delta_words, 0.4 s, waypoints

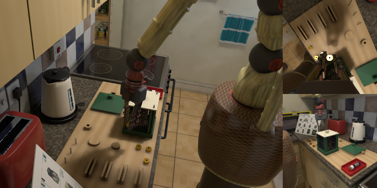R 25 683 850, -1 100 0, -79 -1 61, 22. Camera 1738, 6 54 84, 99 -11 0

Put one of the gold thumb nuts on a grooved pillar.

R left 10 up 80 ccw 46 close 10
